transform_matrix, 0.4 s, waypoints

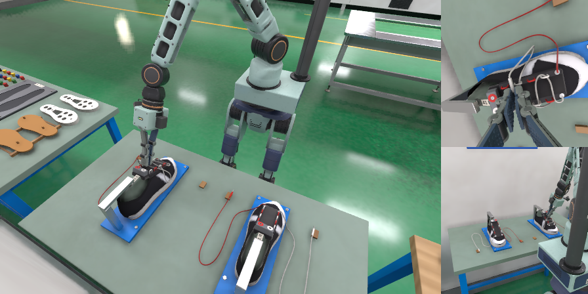R 555 -228 142, 45 -1 -89, -89 2 -45, 4. Base. Camera 892 206 698, -64 -30 -71, -44 90 2
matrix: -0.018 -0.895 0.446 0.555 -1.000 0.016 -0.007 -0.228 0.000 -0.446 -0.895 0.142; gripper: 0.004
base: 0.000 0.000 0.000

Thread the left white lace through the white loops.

matrix: -0.018 -0.895 0.446 0.564 -1.000 0.016 -0.008 -0.226 0.000 -0.446 -0.895 0.131; gripper: 0.000
